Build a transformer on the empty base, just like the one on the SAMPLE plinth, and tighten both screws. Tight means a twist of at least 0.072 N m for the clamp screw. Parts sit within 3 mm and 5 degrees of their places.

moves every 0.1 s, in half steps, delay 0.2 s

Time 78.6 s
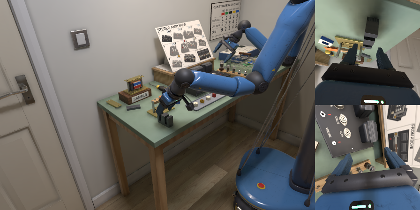C528 R597597594449583524448448567094e686594552 L497618460462582543425500434056e596586451

L500518500
L500510500
L500504500
hold
hold
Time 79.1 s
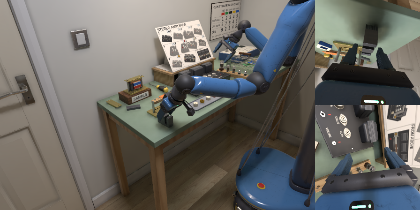C528 R597597594449583524448448567094e686594552 L497623460462582543425500434056e597587451

L500500500500498500460
L500500500500498500460
L502500499500500500460
hold
L500498500500500500460
L500498500500500500470
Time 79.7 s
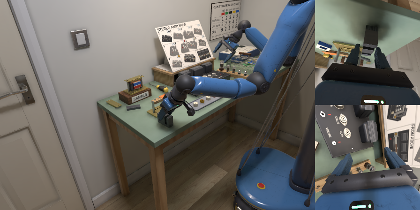C528 R597597594449583524448448567094e686594552 L498623460462582543425500433038e597587451

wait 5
L500488500
L498474501
L497452506500490500500
L499436514497478499500
L497428524496466497500
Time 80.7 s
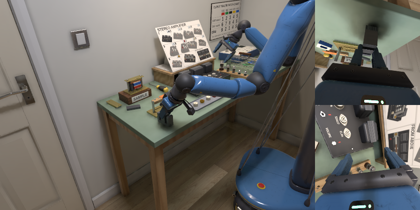C528 R597597594449583524447448567094e686594552 L497621460462582543425500433030e597587451

L495430532498454496500
L494434535499448498500
L492440536500446500500
L491446534501446502500
L493454533503448501500
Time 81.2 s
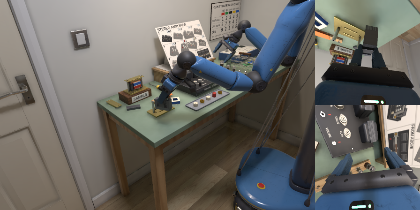C528 R597597594449583524448448567094e686594552 L496603468451584522459500409030e596587458

L496464534502448499500
L497474536502446499500
L497486536501446502500
L498496535501448502500
L498502535500448500500
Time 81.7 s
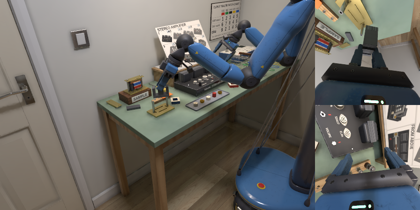C528 R597597594449583524448448567094e686594552 L493594477447585495510500400030e592585468

L499506532498450501500
L499508528497454504500
L500510525498462505500
L502510520498472505500
L502510512498482505500
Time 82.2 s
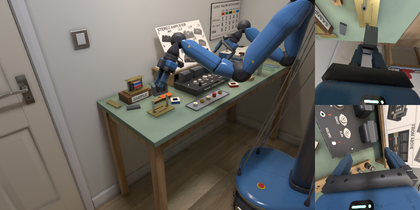C528 R597597594449583524447448567094e686594552 L492596485453584471551499414030e588581476

L503510505499492503500
L503508501
L502506499
L502504499
L503502501
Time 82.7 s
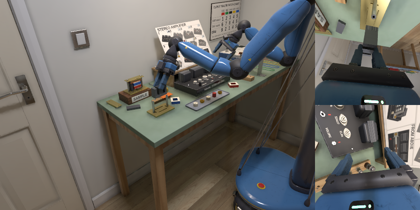C528 R597597594449583524447448567094e686594552 L492600488456582463564500423030e587580479

L503502501
L503500501
L503498501
hold
hold
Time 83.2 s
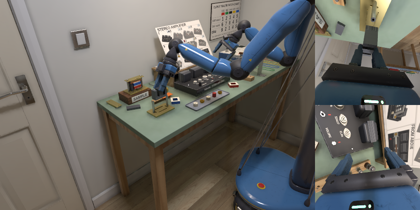C528 R597597594449583524447448567094e686594552 L492603488456582463564500423030e588580479

hold
hold
hold
L503492501
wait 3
L503498501
L504504503499500503500
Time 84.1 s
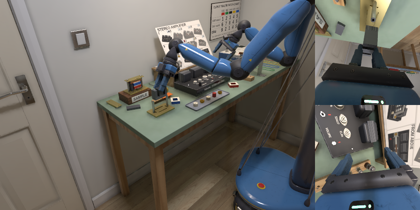C528 R597597594449583524447448567094e686594552 L492602488456582464564500423030e588580479

L504516503
L504526503
L503532501
L504534500
L503532501
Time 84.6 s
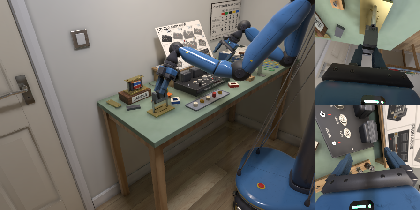C528 R597597594449583524447448567094e686594552 L492608489455581463564500423030e589581478

L503530501
L503524501503500501500
L503516501505500502500
L504508500505500502500
L504502500504502503500
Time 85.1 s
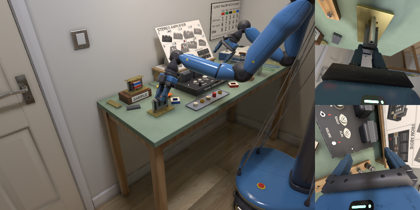C528 R597597594449583524447448567094e686594552 L492618489455582465564502423030e591583477

L502498499
L501498497
L501496497
L503496496
L501494497497500499500
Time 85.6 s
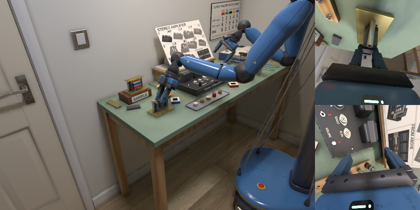C528 R597597594449583524447448567094e686594552 L493619488454582467563504422030e592583476

L502496499495500498500
L501496502493500499500
L501498502
L503498501497500499500
L503500501
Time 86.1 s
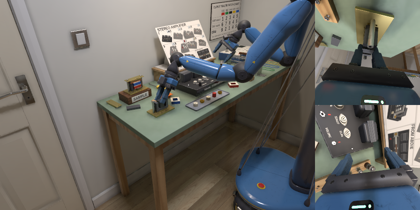C528 R597597594449583524448448567094e686594552 L492620488455582464563501422030e592583477

L503500501
L503500501
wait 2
L503500501500500500515
L503500501500500500514
hold
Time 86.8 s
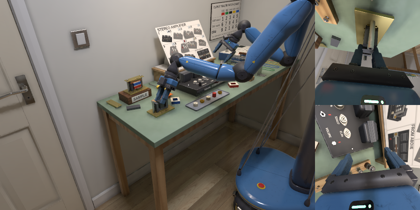C528 R597597594449583524448448567094e686594552 L492620488455582464563500423030e591583477

hold
L500500500
hold
hold
hold
hold
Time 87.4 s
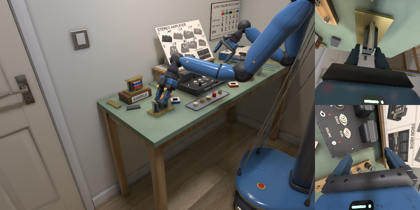C528 R597597594449583524448448567094e686594552 L493621489455582464563500423044e591583477

L500500500
L500502500
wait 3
L500482500
L500464500
L500446500
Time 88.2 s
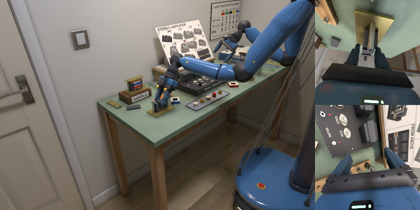C528 R597597594449583524448448567094e686594552 L493621489455582464563500423044e591583477

L502432499
L506426503503498501500
L518434513510498501509
L552466533524496503500
L588500553537492505516
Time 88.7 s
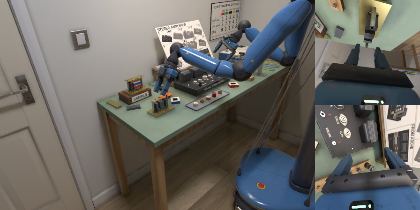C528 R597597594449583524448448567094e686594552 L494604489455582465564502423044e589581478

L601514561544488506500
L604518562548488504516
L602518563547490502500
L602518563546490500505
L602518563544488497500
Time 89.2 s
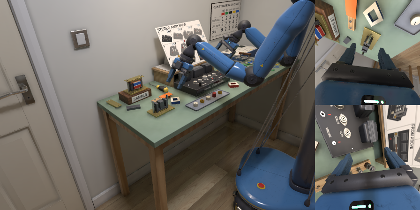C528 R597597594449583524448448567094e686594552 L515603503452587490568530433067e605589474

L604516562544488492504
L606516561541488487500
L607516563537488485503
L607516563535488481500
L608516560532488476500
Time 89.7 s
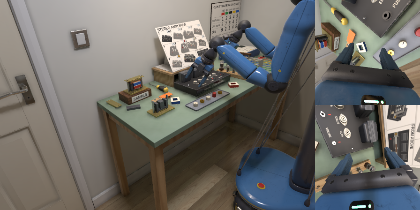C528 R597597594449583524448448567094e686594552 L544607520455587521576549458076e625594464

L608516560529488473500
L609518559527488470500
L609516559523490467500
L611516558521490464500
L610516556520490462500
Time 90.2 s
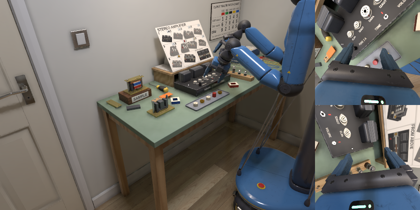C528 R597597594449583524448448567094e686594552 L573612537470586541590540481079e635594455

L607516556518490461500
L596516551515490465500
L582516542512492471500
L555520527507496480500
L529526516505498488500
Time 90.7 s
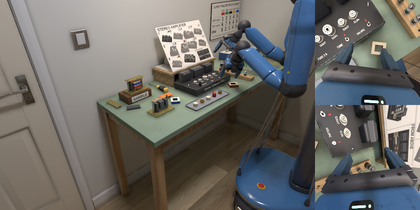C528 R597597594449583524448448567094e686594552 L602616552494584554599510495079e635594451

L513524507
L503518501501500497500
L500512500
L500510500
hold
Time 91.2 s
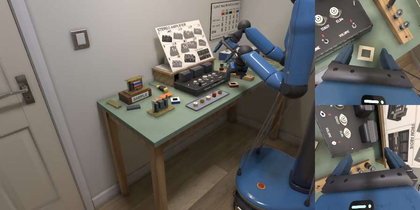C528 R597597594449583524448448567094e686594552 L610621556501582557600500498079e635594450

hold
hold
L501510497
L501522497
L501530497
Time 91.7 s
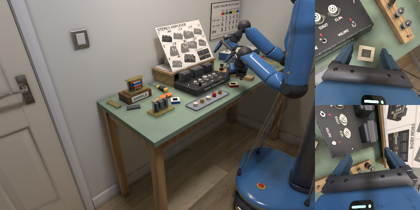C528 R597597594449583524448448567094e686594552 L610623556501582557600500498079e635594450

L499534498
L500526500
L500516500
hold
L500502500
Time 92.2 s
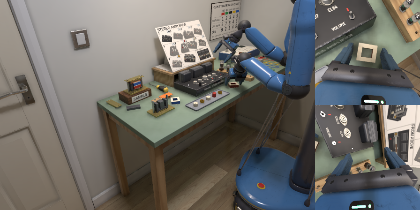C528 R597597594449583524448448567094e686594552 L610630556501582557600500498079e636594448

hold
L500498500500500500460
L500498500500500500460
L500500500500500500460
hold
L500500500500500500460
L500498500500500500460
